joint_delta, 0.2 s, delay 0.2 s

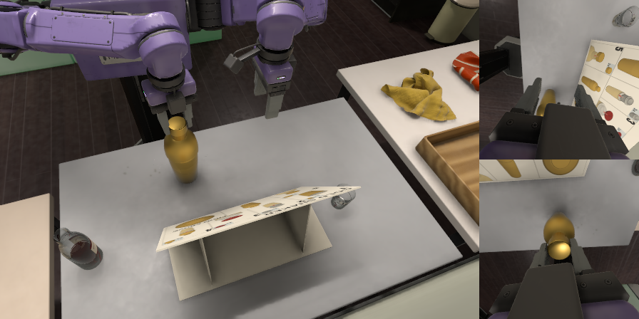R joints 121 -3 81 65 -20 -115 91, 474 96 224, 0 0 -100, 24 -97 0, 42. L joints 116 59 93 97 -12 -149 -164, 474 302 257, 0 0 -100, 100 7 0, 66. Torso joints 655. Base. Camera 934 114 738, -54 16 -83, 22 97 4

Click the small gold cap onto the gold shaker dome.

R494501496505491511495491 L499499500498499500499500 B500500500
